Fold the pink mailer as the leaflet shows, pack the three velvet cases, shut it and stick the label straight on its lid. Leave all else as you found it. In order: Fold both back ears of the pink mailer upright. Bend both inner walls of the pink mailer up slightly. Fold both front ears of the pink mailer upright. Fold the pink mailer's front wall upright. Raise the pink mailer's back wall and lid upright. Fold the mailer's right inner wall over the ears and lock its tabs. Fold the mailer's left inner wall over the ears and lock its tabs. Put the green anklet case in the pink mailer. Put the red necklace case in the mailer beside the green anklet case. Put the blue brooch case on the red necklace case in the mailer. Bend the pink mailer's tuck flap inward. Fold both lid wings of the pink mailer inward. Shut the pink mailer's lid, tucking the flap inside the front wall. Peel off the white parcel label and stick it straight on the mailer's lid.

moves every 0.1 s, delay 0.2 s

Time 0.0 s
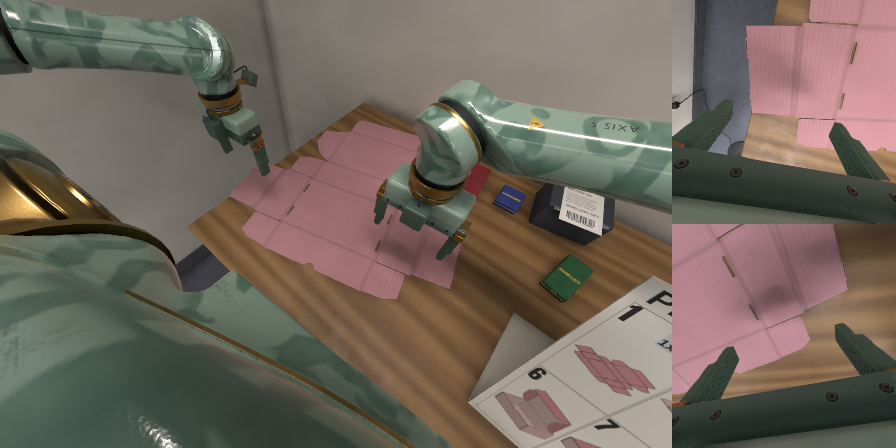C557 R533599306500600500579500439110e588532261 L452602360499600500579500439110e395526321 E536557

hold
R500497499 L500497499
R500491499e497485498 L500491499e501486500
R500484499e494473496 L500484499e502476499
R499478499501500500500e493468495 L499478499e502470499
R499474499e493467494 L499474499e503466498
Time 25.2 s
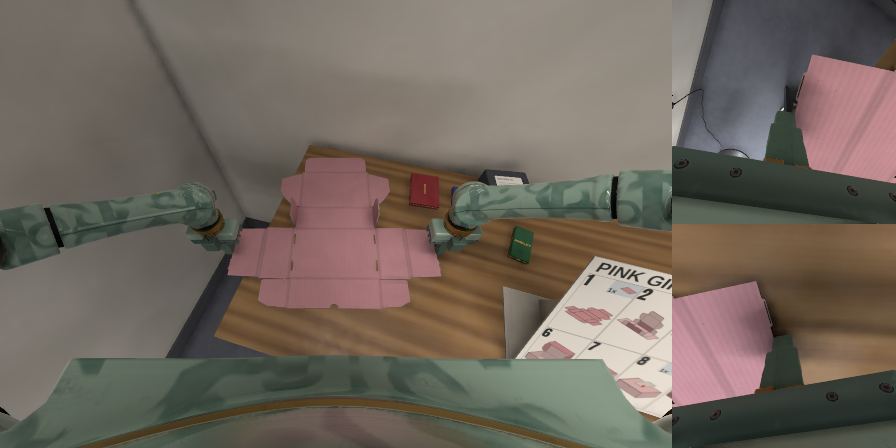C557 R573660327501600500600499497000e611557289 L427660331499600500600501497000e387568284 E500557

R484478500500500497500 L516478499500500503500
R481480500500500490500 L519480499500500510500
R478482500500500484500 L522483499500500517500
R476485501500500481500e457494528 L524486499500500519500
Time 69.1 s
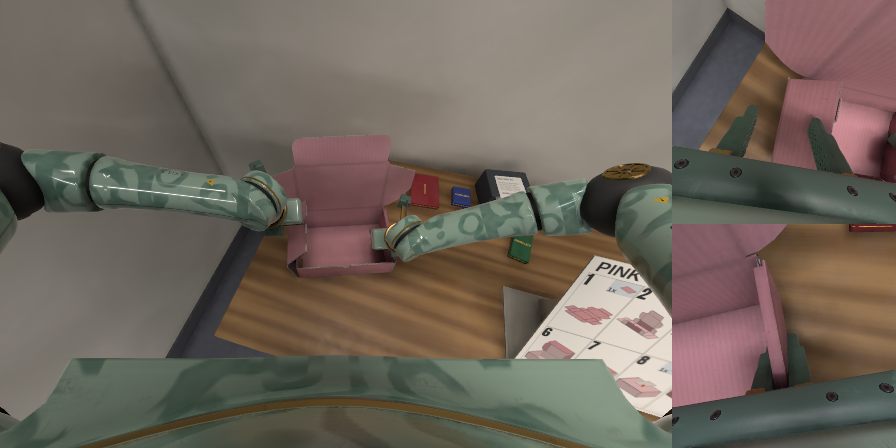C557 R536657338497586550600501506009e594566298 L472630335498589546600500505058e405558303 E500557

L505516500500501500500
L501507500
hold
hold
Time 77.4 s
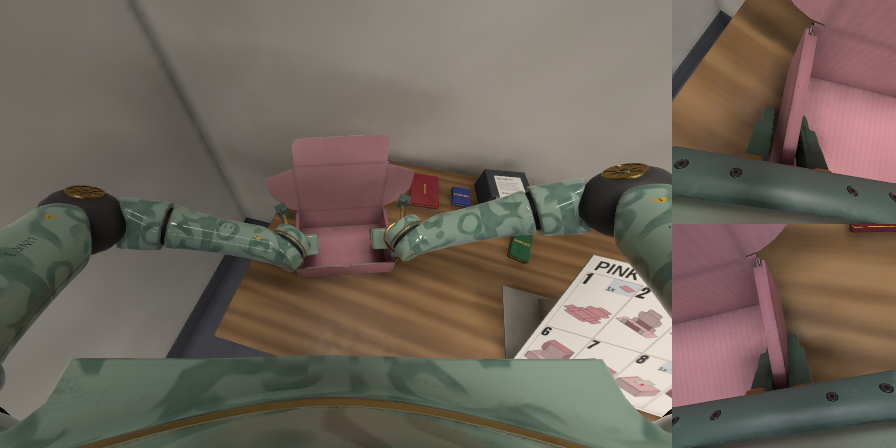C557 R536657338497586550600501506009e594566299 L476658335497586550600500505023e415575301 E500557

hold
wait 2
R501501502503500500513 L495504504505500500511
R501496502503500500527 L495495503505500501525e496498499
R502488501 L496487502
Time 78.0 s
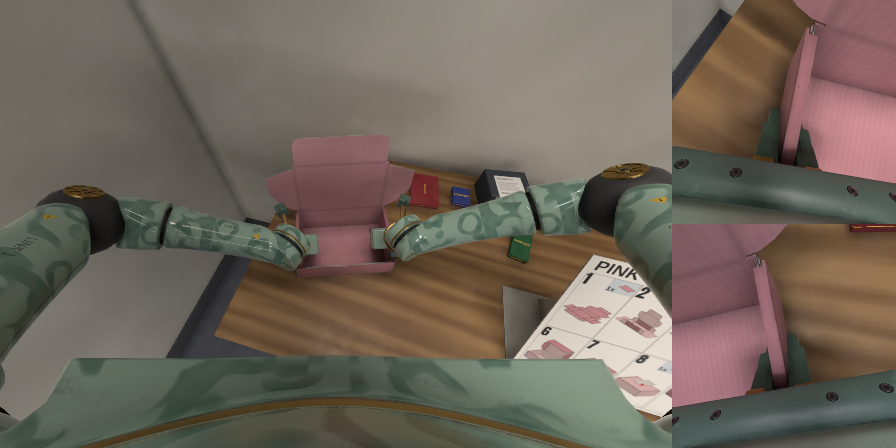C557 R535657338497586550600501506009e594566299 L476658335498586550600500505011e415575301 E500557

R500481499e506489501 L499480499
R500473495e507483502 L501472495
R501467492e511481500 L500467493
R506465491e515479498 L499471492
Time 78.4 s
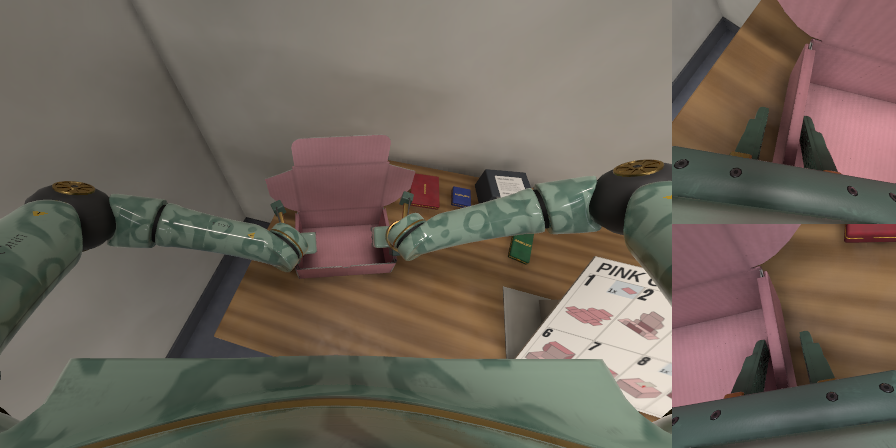C557 R536652337497585552600500506036e596563298 L475653334497585553600500505036e413572300 E500557

R514467491 L498477492500500500500
R530470491 L494476491499500499500
R545472492499501500539 L488473489496501497464
R555481493494506501500e542475468 L481475489489503491500
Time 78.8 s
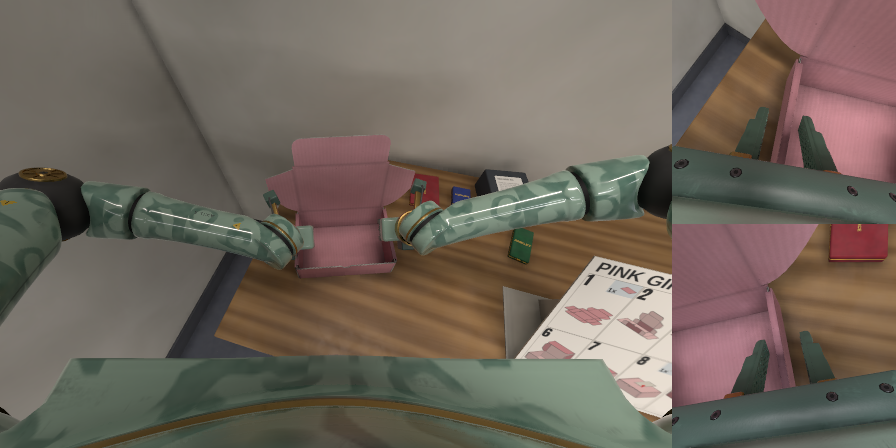C557 R539638334496585553600500506036e603554296 L475640331497584554600500505036e409567301 E500557

R560491495490512502500e534478468 L476478491483504486500
R561496498488514502500 L473479492480505483500
R561499500488514502500e527492465 L473480493480505482500
R562501500488514503500e522497467 L475481494481505483500
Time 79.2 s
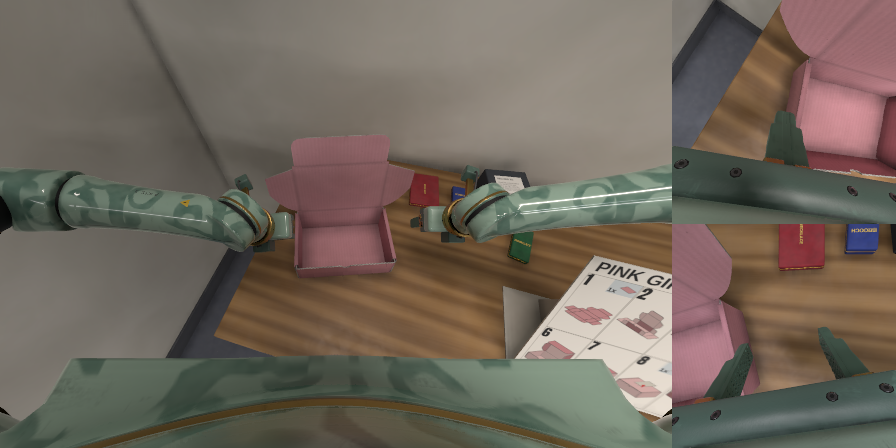C557 R562629330499589546600502497075e621544283 L467629327510591540599488503000e393557295 E500557

R562502501487514503500 L478483495483504485500
R561503502488514502500 L483487497487503488500
R561505502488514502500 L487491499491502491500
R561509502488514502500 L493495499
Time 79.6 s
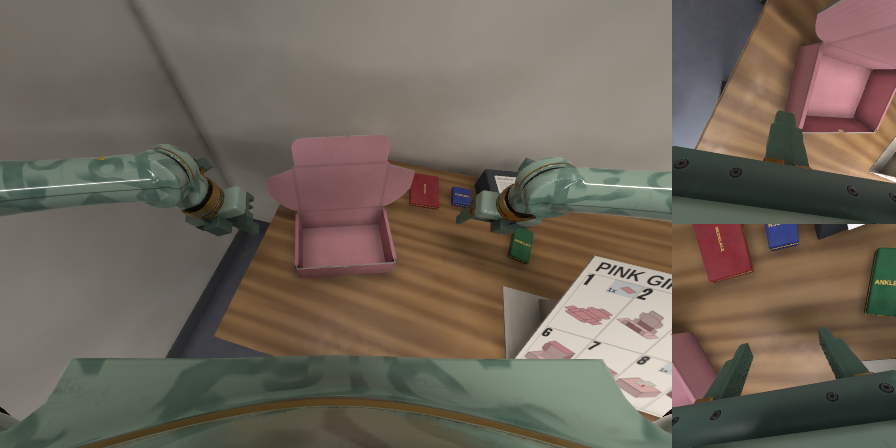C557 R589629330503596528597504475075e630541268 L456621324534593512594465503000e378548282 E500557

R558515502488514502500 L498499499498501499500
R550522502491511501500 L500500500
R541524502494507501500
R531522500497503500500
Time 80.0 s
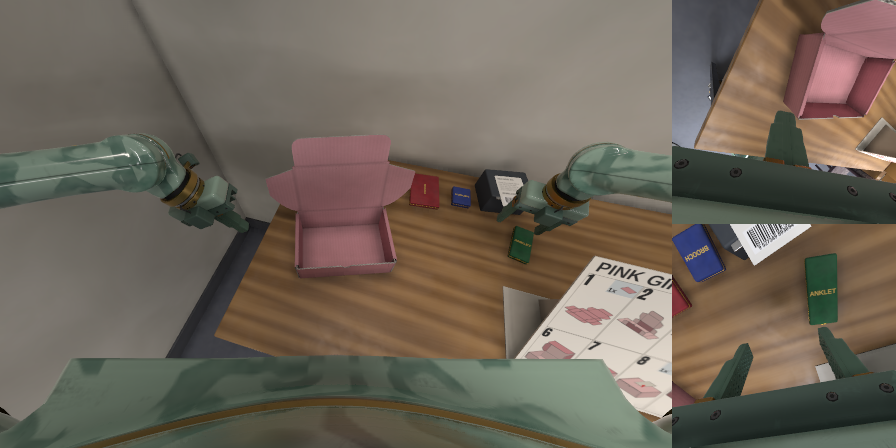C557 R615634331503599510589502455075e632542265 L452618324542591503591458504000e375547279 E500557

R520517500
R510509500
R503503500
hold
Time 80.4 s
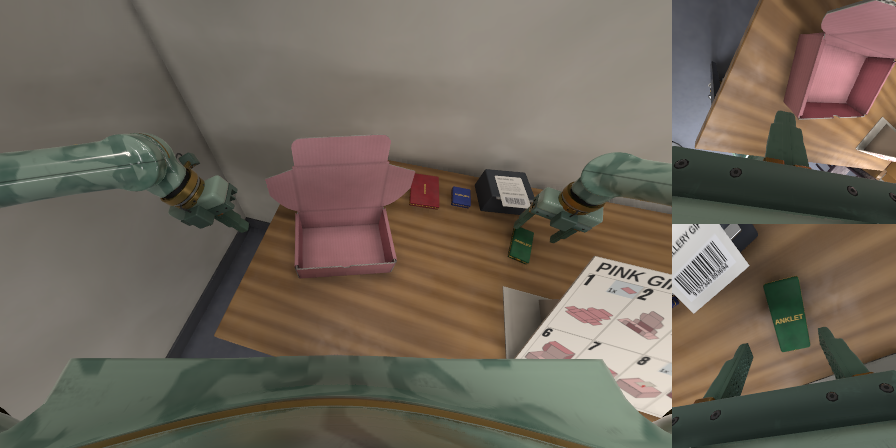C557 R629643331502600504586500449075e629547269 L452618324542591503591458504000e375547279 E500557

hold
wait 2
R500499499 L500500499
R500499498
L499499499
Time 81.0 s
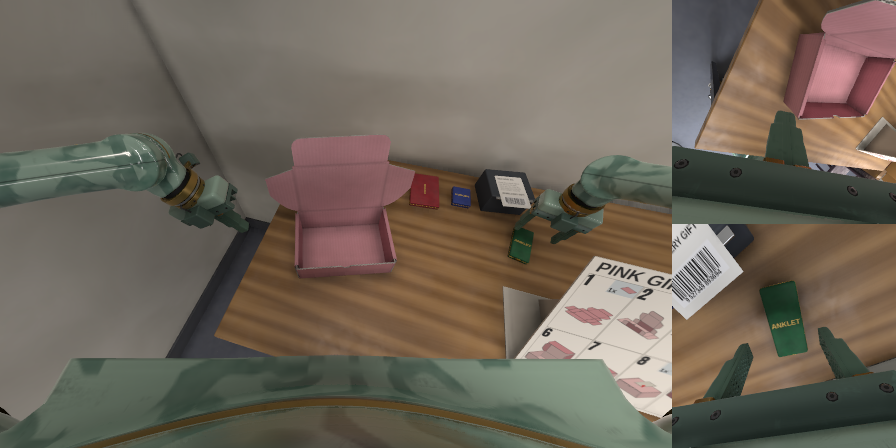C557 R630644331502600504586500449075e629547269 L452619324542591503591458504000e375547279 E500557

hold
hold
hold
R500506500
R501514500e495504508 L500500499
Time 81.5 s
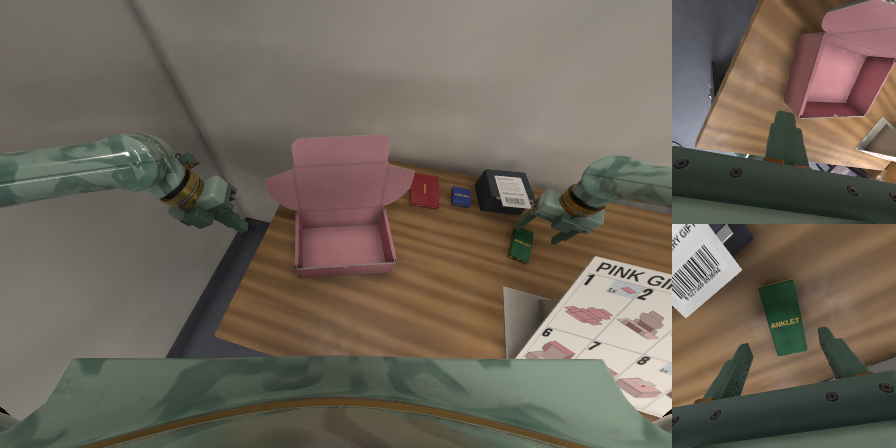C557 R630644331502600504586500449075e630547269 L452618323542591503591458504000e375547279 E500557

R502520501
R503523501
R502525501
R501524501
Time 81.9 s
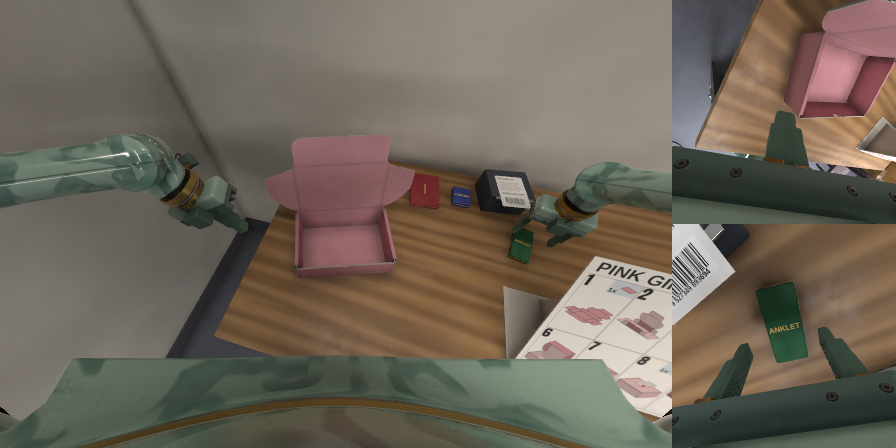C557 R631649331502600504586500449075e628549272 L452618323542591503591458504000e375547279 E500557

R501519500 L500500500
R500512500
R500505500
hold
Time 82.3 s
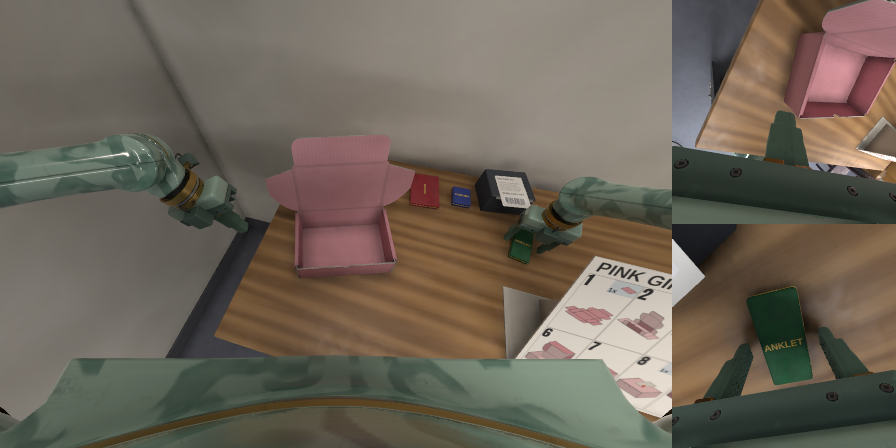C557 R631660331502600504586500449075e624556275 L452618323542591503591458504000e375546279 E500557

hold
R500500500500500500460
hold
hold
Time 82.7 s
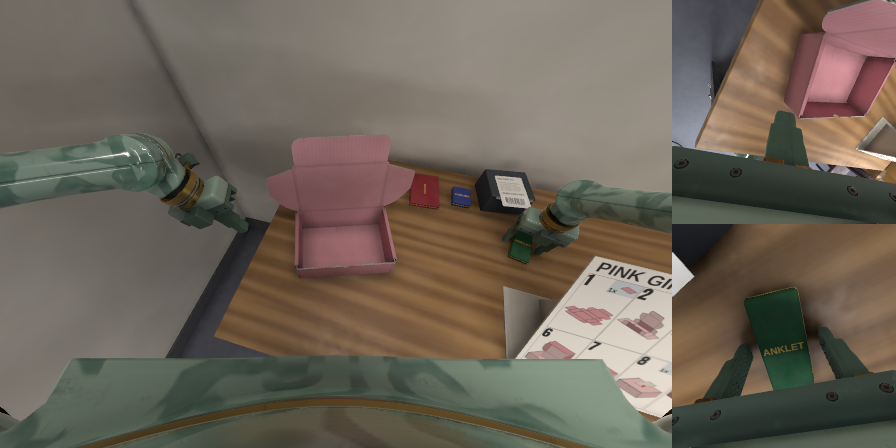C557 R631661331502600504586500449075e623557276 L452618323542591503591458504000e375547279 E500557

hold
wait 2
R500497500
R500487500
R500477499
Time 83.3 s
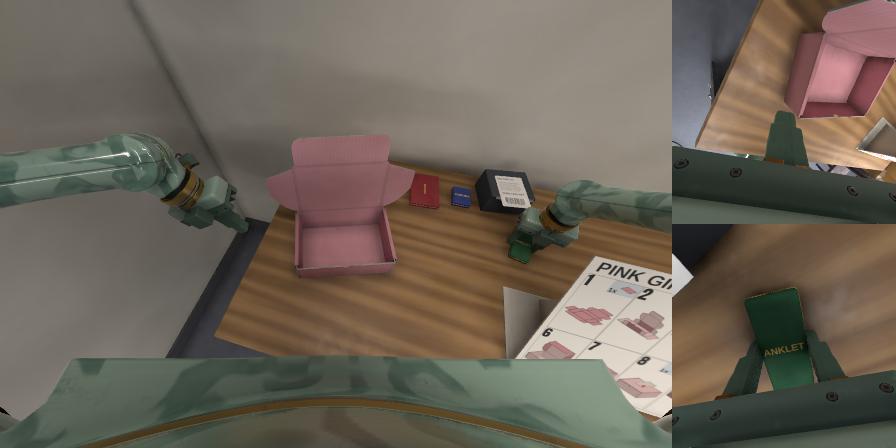C557 R631661331502600504586500449049e623557276 L452618323542591503591458504000e375547279 E500557

R500472499
R500473499
R499484499
hold
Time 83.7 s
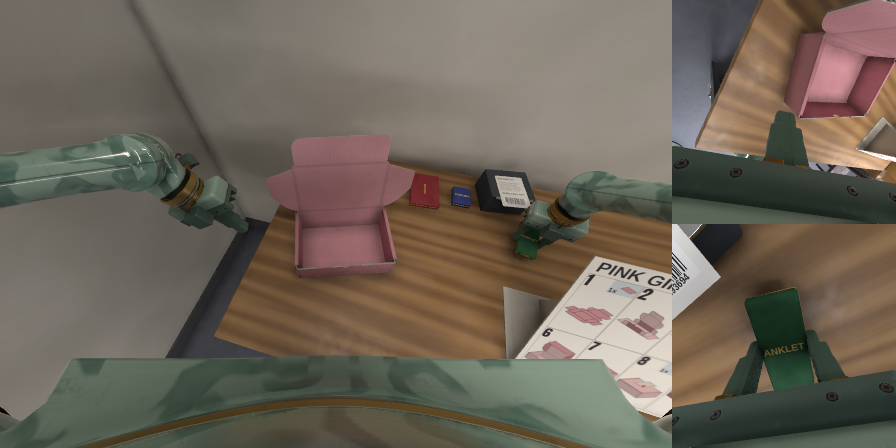C557 R632653331503600504586500449049e627552273 L452618323542591503591458504000e375547279 E500557

R500500500
hold
R500497500
R498486499500498500500
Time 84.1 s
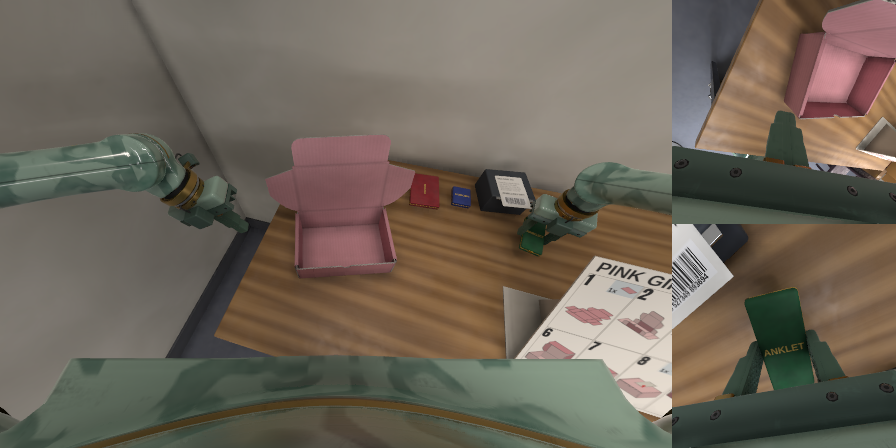C557 R631649331502600504586500449049e628550271 L452618323542591503591458504000e375547279 E500557

R494475499500496500500e506483493
R483468497500495500500e507481492
R470468495500494500500
R460475494500493500500
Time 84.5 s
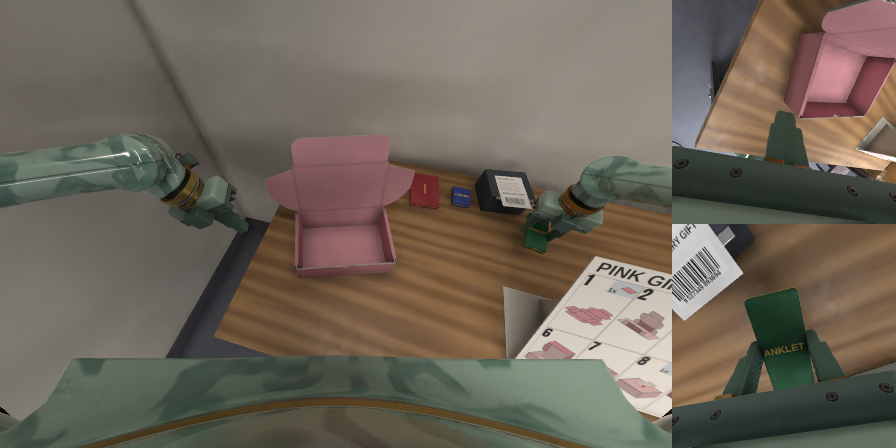C557 R630643331503600505588500452049e629546269 L452618323542591503591458504000e375547279 E500557

R454483493499493501500
R452488493499493501500
R451490493500493500500
R449492495500493500500
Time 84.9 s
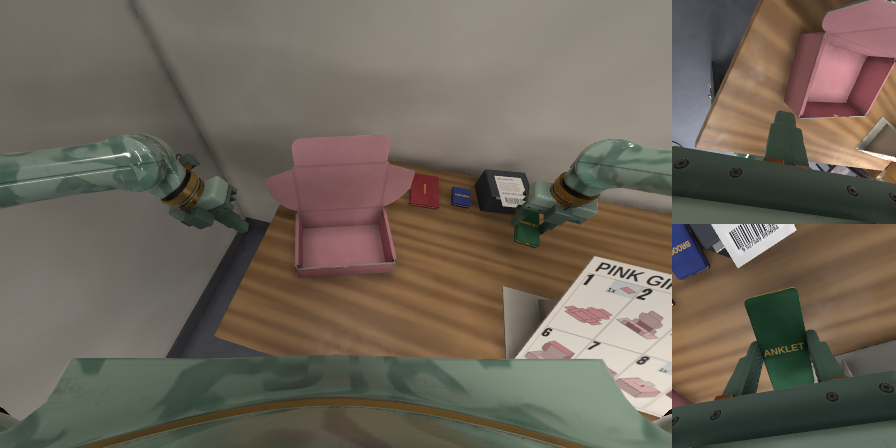C557 R614632329502600505592500461049e631541266 L452619323542591503591458504000e375547279 E500557

R449495498500493501500e488495521
R450498499499494501500
R450498500499493500500
R449498500500493500500
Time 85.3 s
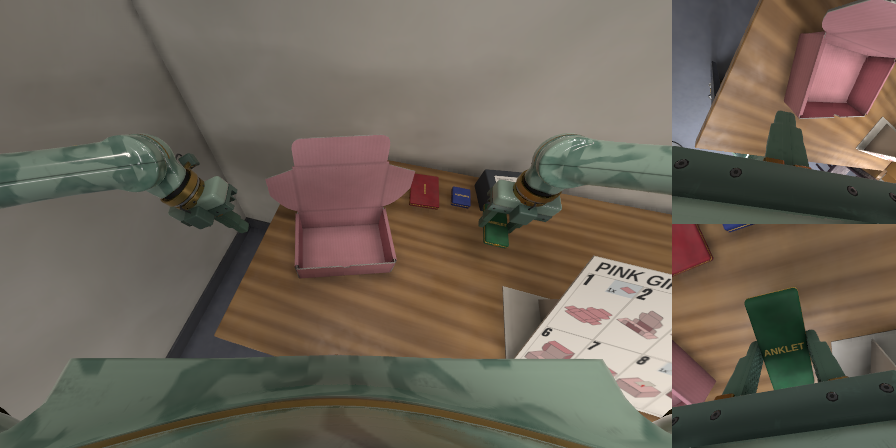C557 R592629328502600505596500471049e628539273 L452619323542591503591458504000e375547279 E500557

R449499499500493501500
R450499499500493501500
R450498500501493500500
R450499500501493500500e467498527
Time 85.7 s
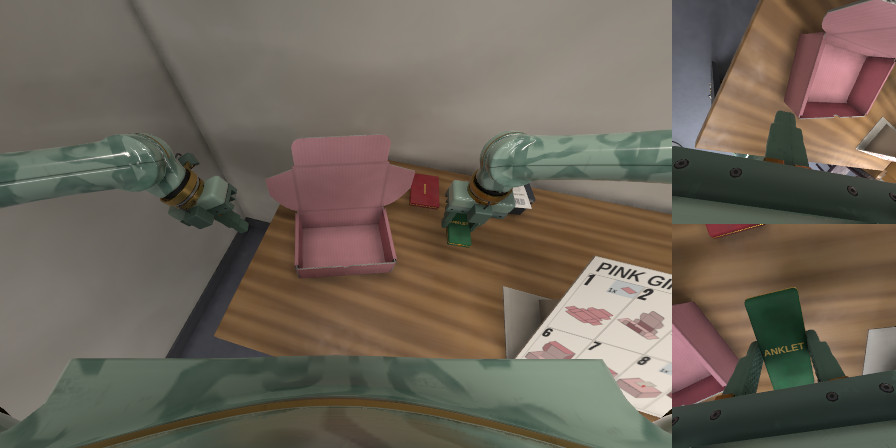C557 R570628328501600504598500481049e619538285 L452618323542591503591458504000e375547279 E500557

R450499499500493501500
R449500499500493501500
R450502499500493500500
R450502500500493500500
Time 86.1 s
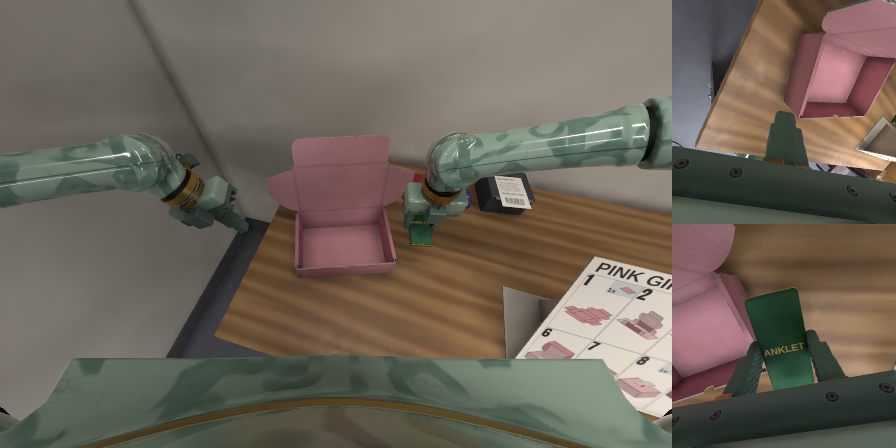C557 R547628328501600505600500492049e605539297 L452619323542591503591458504000e375547279 E500557

R450503500500494501500
R450503500501495501500
R450503500
R450504499500499500500
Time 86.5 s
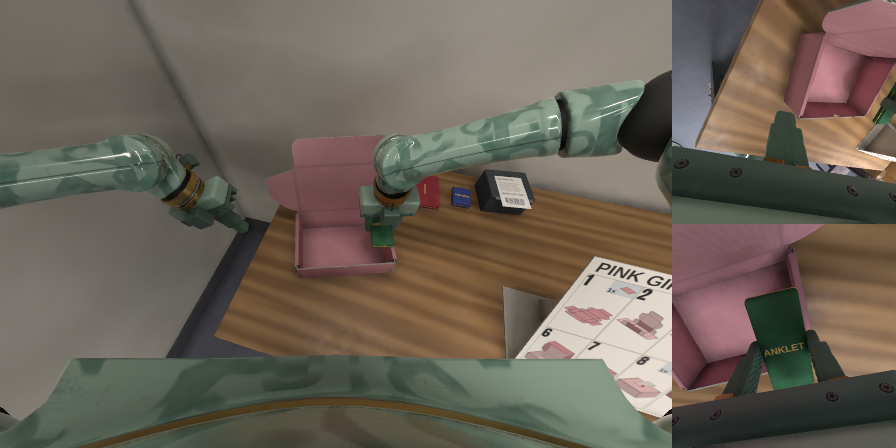C557 R525630328500600504600500502049e586541306 L452619323542591503591458504000e375547279 E500557

R451505500
R457514501
R465526503501500501500
R480538506
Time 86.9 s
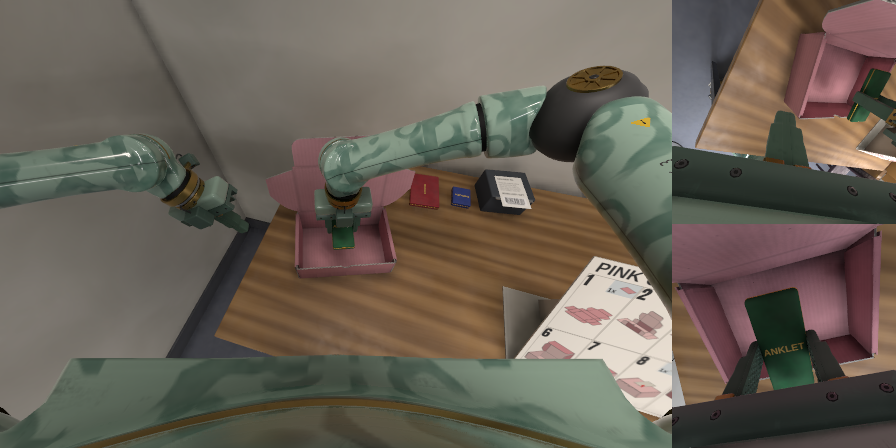C557 R503632329501600504600499505049e566545310 L452619323542591503591458504000e376547279 E500557

R494544507
R501541504
R502534502
R502525501
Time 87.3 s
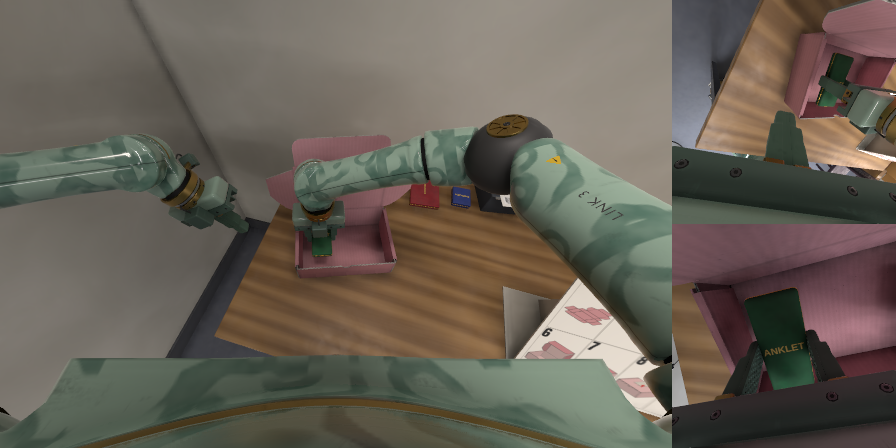C557 R492647331500600504600500505049e553558308 L452619323542591503591458504000e376547279 E500557

R502517500
R502510500
R501505500
R501502500
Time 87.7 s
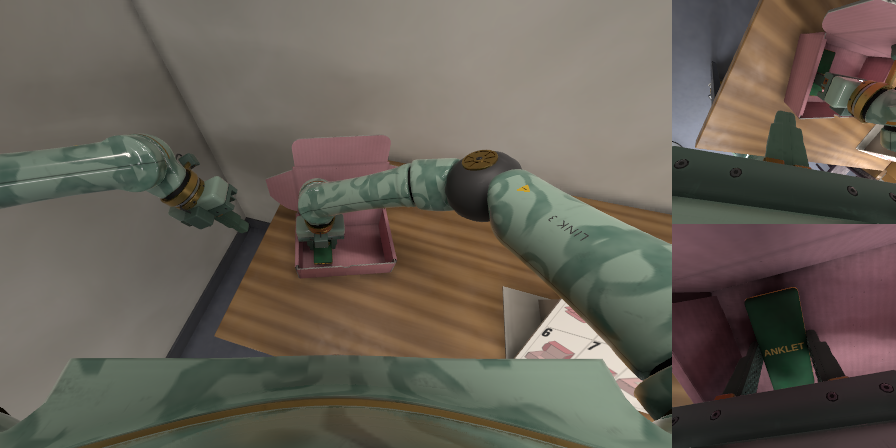C557 R493659331500600505600500505049e550567305 L452619323542591503591458504000e376547279 E500557

R501501500500500500515
R501500500500500500512
hold
hold
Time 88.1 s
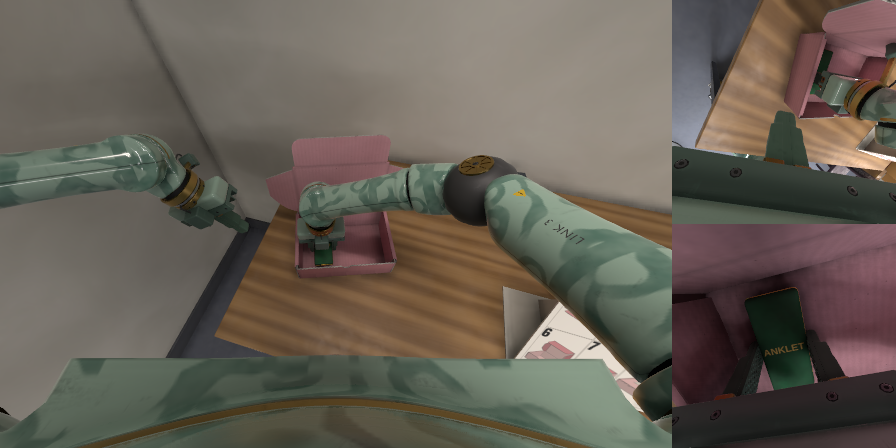C557 R493661331500600505600500505050e550568304 L452619323542591503591458504000e375547279 E500557

R500497499
R500485499e503486506
R500471499
R503460495
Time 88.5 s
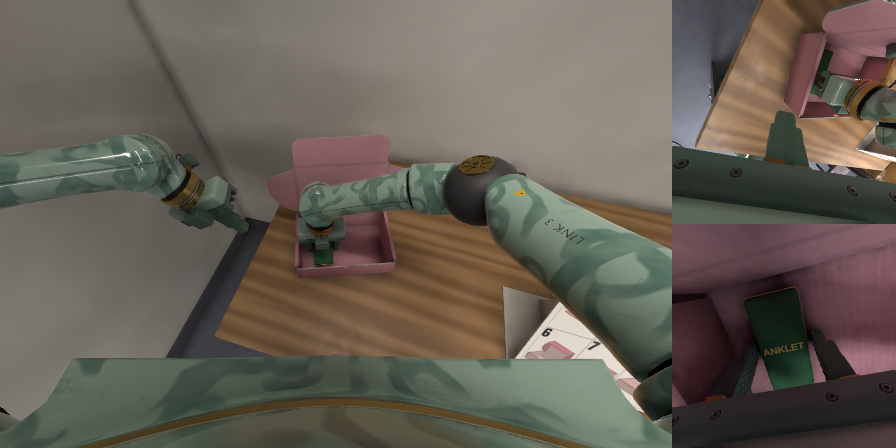C557 R493660331500600505600500505061e550567304 L452619323542591503591458504000e375547279 E500557

R508453489
R522449488
R539450489500501500540
R557464495500503500540
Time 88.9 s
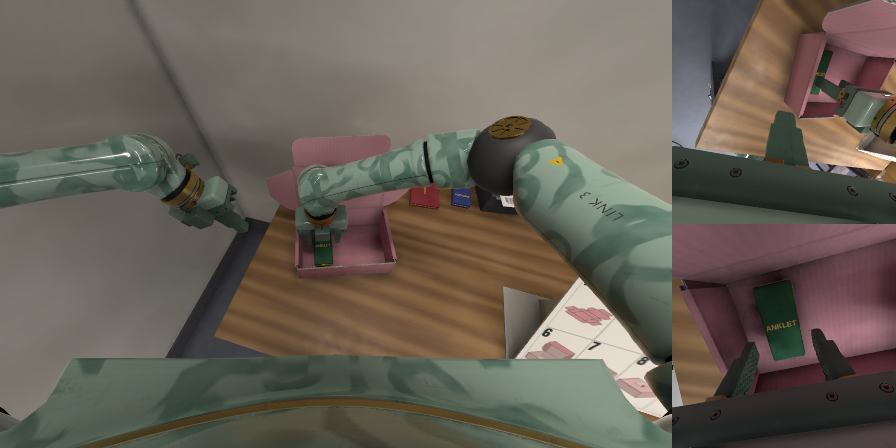C557 R495641328499600505600500505061e561550310 L452619323542591503591458504000e376547279 E500557

R570480500500506499540
R577490504500509499521
R578494506501511499500
R578496510501511499500e559490472
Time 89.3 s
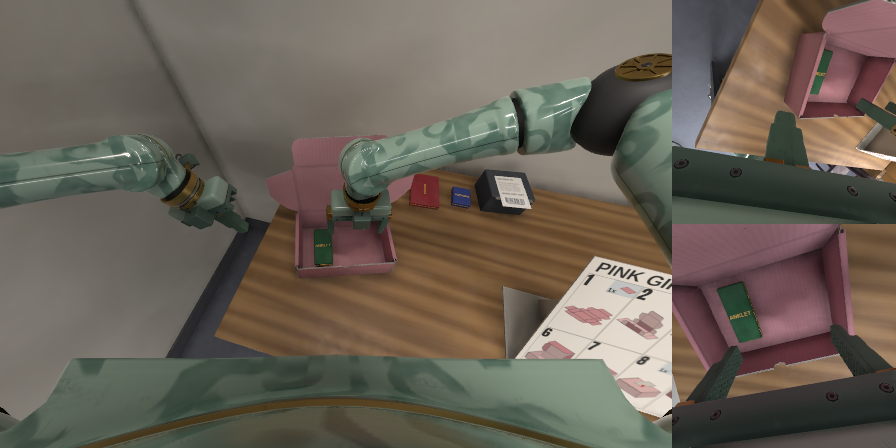C557 R517628326499600507600501500101e581540308 L452619323542591503591458504000e375547279 E500557

R577496515501511499500
R574497524501512499500
R572498532502512498500
R569498537502512498500
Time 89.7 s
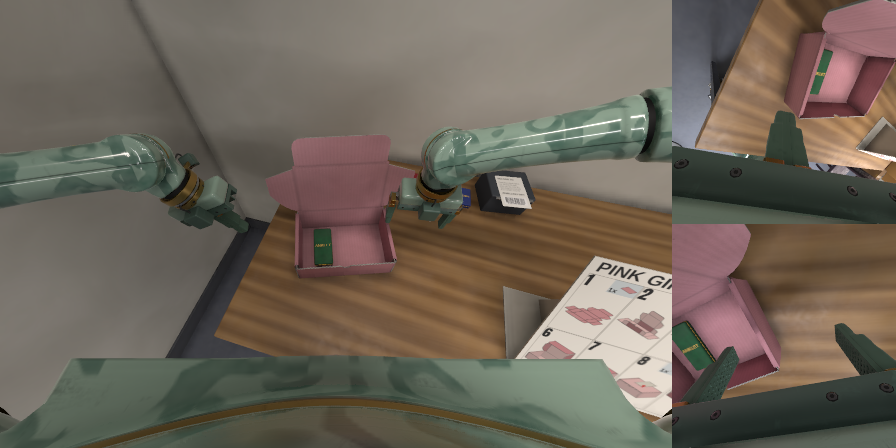C557 R551625330501600509599501484110e607536295 L452618323542591503591458504000e375547279 E500557

R567498540502511499500
R563498539502510499500
R558497537502509499500
R548498530501507499500
